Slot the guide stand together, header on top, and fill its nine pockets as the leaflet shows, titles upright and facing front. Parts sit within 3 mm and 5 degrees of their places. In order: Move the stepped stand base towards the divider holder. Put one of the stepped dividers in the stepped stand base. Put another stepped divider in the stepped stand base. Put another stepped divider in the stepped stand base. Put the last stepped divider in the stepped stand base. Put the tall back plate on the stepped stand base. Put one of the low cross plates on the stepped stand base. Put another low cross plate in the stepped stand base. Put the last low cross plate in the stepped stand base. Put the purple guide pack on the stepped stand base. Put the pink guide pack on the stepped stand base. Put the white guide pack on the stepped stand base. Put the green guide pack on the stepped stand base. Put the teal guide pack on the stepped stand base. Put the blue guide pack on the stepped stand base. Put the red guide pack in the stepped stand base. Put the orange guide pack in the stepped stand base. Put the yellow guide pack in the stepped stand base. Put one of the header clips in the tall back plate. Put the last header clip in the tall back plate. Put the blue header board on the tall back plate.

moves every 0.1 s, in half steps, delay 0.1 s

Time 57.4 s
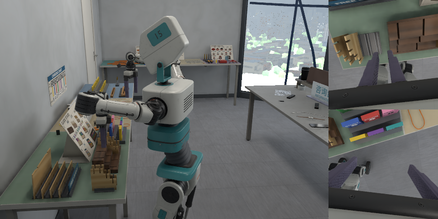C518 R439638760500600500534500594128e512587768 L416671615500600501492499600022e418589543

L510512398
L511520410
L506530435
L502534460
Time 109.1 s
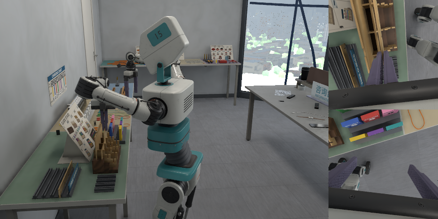C518 R439638760500600500534500594128e512587768 L414660641500600500600500508004e413578566

L505576507e484530516
L502556503
L501536502
L500520500
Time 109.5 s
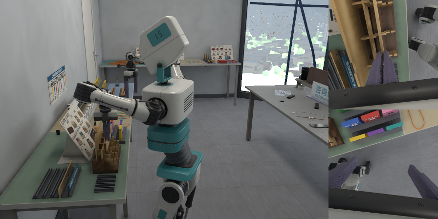C518 R439638760500600500534500594128e512587768 L416675643500600500600500508004e409584571

L499512498
L500506500
hold
hold
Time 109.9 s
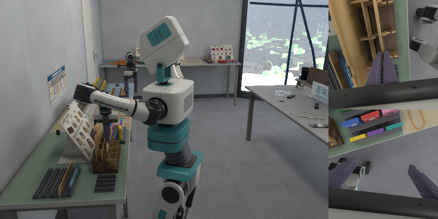C518 R439638760500600500534500594128e512587768 L416677643500600500600500508004e409586571

hold
L500502500
L500506500502500499500
L500510500
L500512500
L500512500
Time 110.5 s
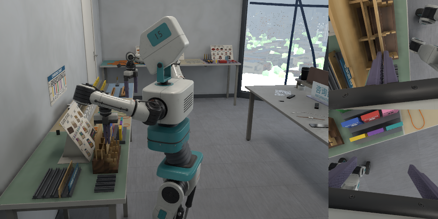C518 R439638760500600500534500594128e512587768 L416678643500600501600500508004e408587571

L500510500
L500510500
L500512500
L500512500503500501500
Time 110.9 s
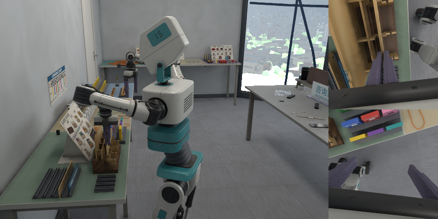C518 R439638760500600500534500594128e512587768 L416681643500600501600500508004e408588572

L500510500
L500510500
L500510500
L500510500
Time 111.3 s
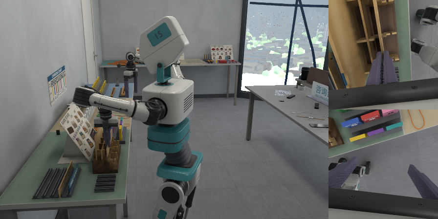C518 R439638760500600500534500594128e512587768 L416683643500600502600500508004e407590571

L500512500
L500512500
L500510500
L500510500
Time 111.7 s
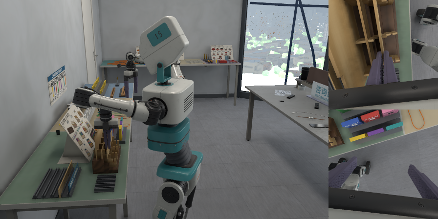C518 R439638760500600500534500594128e512587768 L416686643500600502600500508004e407591572

L500512500e500496507
L500512500e500496507
L500510500e499504506
L500510500e498508504
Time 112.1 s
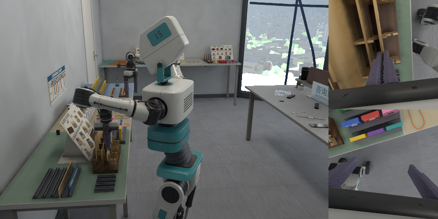C518 R439638760500600500534500594128e512587768 L416688643500600502600500508004e407591573

L500510500500500500500
L500510500
L500512500
L500512500
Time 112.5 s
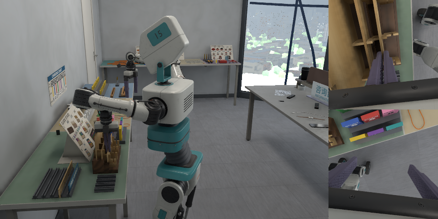C518 R439638760500600500534500594128e512587768 L416691642500600502600500508004e406592574

L500510500
L500508500
L500508500
L500506500
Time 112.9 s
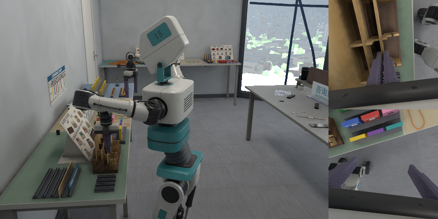C518 R439638760500600500534500594128e512587768 L416693642500600502600500508004e406594574

L500506500
hold
hold
L500500500500500500500
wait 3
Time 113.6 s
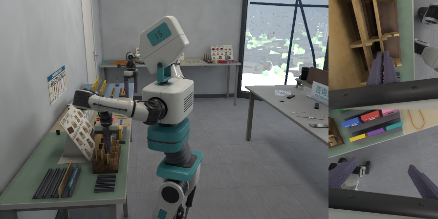C518 R439638760500600500534500594128e512587768 L416693643500600501600500508004e406594575

L500500500500500500510
hold
hold
hold
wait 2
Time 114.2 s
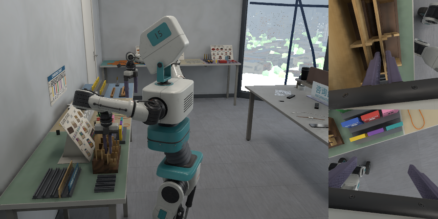C518 R439638760500600500534500594128e512587768 L416693643500600501600500508014e406594575

L500494500
L500476500502500499500
L500452500
L499426498
L497408495e517454476
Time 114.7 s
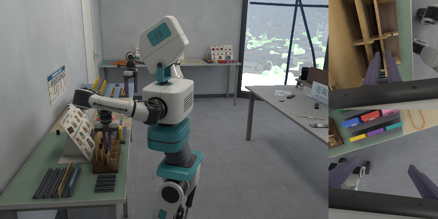C518 R439638760500600500534500594128e512587768 L416688643501600502600499508014e406592573

L493400490e521452471
L486402483e522460465
L475406471e524468457
L466420458
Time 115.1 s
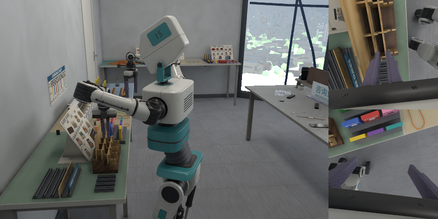C518 R439638760500600500534500594128e512587768 L414667640500600502600500508014e411582566

L454446440498500501500
L443476427498500501503
L440506423
L440530423497500499504e515530444
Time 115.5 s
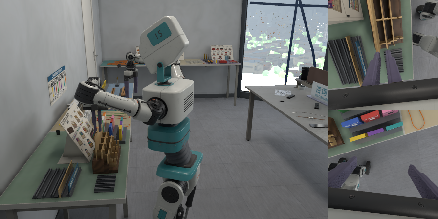C518 R439638760500600500534500594128e512587768 L404654628500600502600500508014e416581553

L442544426e515530451
L444550429e513534455
L445554431e512536460
L445556431e512534465
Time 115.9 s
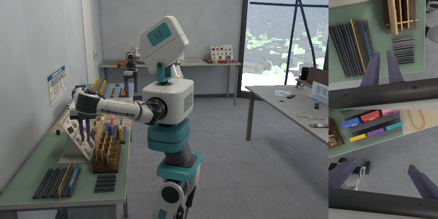C518 R439638760500600500534500594128e512587768 L392662611501600501600499508018e419589541

L446556432e511534470
L446556432498500501503e510530476
L446558432e510526479
L448560434499500503504
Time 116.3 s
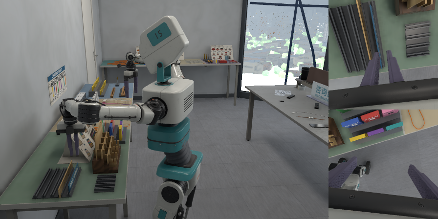C518 R439638760500600500534500594128e512587768 L380675596501600501600499508018e422596534

L451564439
L460566445
L471558462498500501500
L484546480
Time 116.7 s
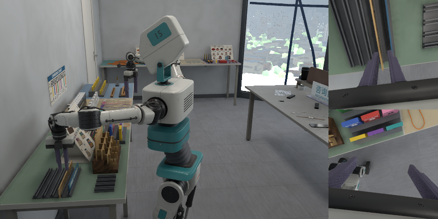C518 R439638760500600500534500594128e512587768 L370689582501600501600499508022e422602532

L493532493
L497518499
hold
hold
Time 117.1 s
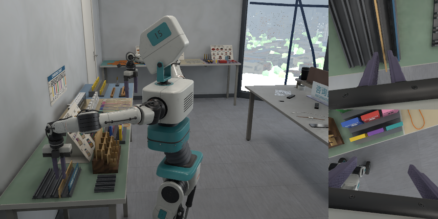C518 R439638760500600500534500594128e512587768 L368697579500600500600500508022e421605533

hold
L500500500
L500506500
L500524500500498500500
L501538502e491504511
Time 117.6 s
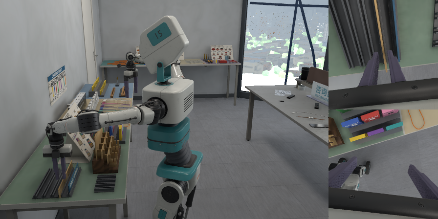C518 R439638760500600500534500594128e512587768 L368697579500600500600500508022e421605533

L503546501e489510512
L500542500e493518507
L500530500e497520502
L500516500e501518497
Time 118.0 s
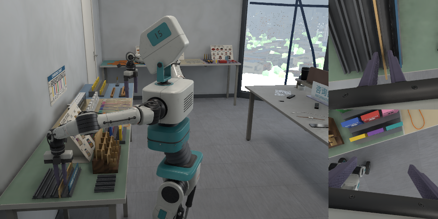C518 R439638760500600500534500594128e512587768 L368707579500600500600500509022e419608535

Le502510496
hold
hold
L500500500500500500478
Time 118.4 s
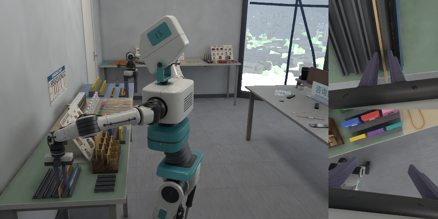C518 R439638760500600500534500594128e512587768 L368709579500600500600500509022e419610534

hold
hold
hold
hold
hold
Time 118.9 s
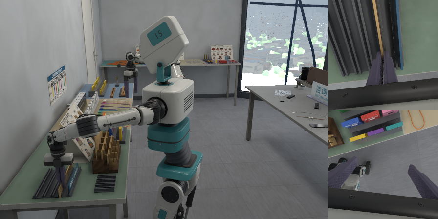C518 R439638760500600500534500594128e512587768 L368709579500600500600500509004e419610534

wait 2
L500478500
L500454500
L499428503
L501408502e512468489
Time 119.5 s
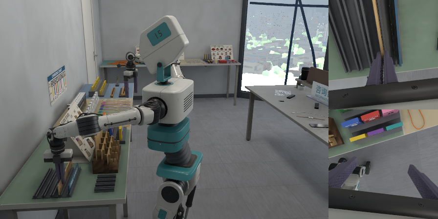C518 R439638760500600500534500594128e512587768 L368702579500600500600500509004e420609533

L505398507
L511398509
L518402519
L526406531
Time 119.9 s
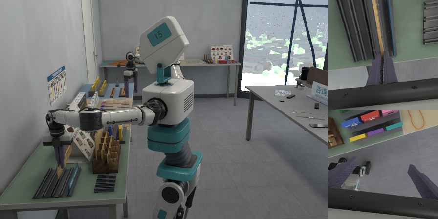C518 R439638760500600500534500594128e512587768 L369680581499600500600500509004e424603530

L537414543e500466507
L545422552
L551432557
L556442561
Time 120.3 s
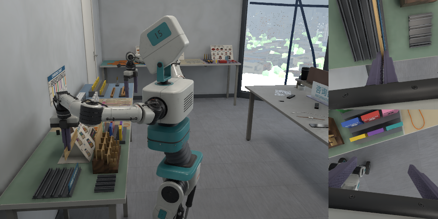C518 R439638760500600500534500594128e512587768 L378661591500600500600501509004e424596531

L560450566
L563456571e488464532
L564462572
L565466574
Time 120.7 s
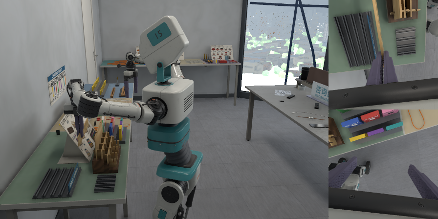C518 R439638760500600500534500594128e512587768 L391650606499600499600501509004e422589537

L565472574
L566478576e486464553
L567492577e486466558
L566508576e484474562
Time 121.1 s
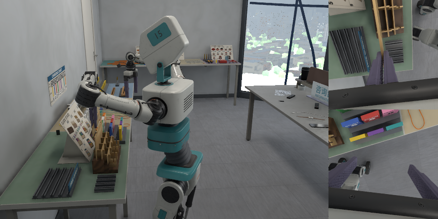C518 R439638760500600500534500594128e512587768 L406645623500600499600501509004e418582548

L562534569e481488561
L555558562e479500561
L543578548e477514552
L532590536e477524545
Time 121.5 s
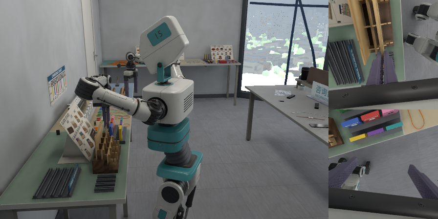C518 R439638760500600500534500594128e512587768 L418654638500600499600500509004e414578562

L521598524e477534537
L513598515e478540532
L507588510e481538522
L503574505e485534517
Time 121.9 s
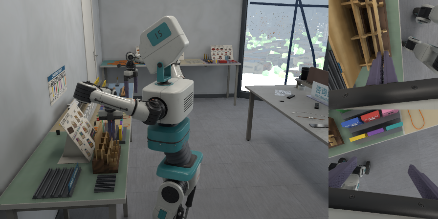C518 R439638760500600500534500594128e512587768 L423673642500600499600500509004e409584572

L503554501e491526511
L500536500
L500522500
L500512500
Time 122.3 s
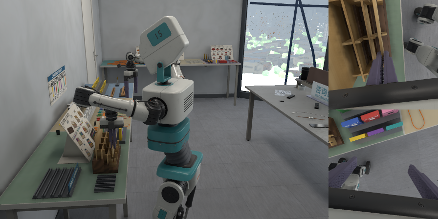C518 R439638760500600500534500594128e512587768 L423686643500600500600500509004e406591575

L500506500
hold
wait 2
L500502500
L500506500503502501500
